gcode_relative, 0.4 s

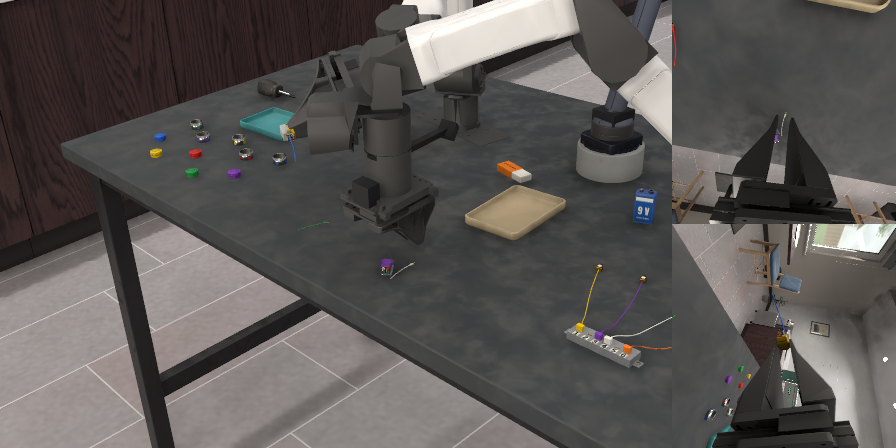R 472 -132 155, 93 -34 -17, 26 27 93, 16. L 404 47 44, -2 -6 -100, -20 98 -6, 16. Camera 963 876 597, -42 -78 -47, -86 50 -7

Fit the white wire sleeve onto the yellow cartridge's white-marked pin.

T1 G91 G1 X6.0 Y-4.3 Z2.0 A4.4 B-0.9 C-0.8 S13.6
T2 G91 G1 X10.8 Y3.4 Z-5.7 A3.4 B-3.7 C-4.7 S15.9
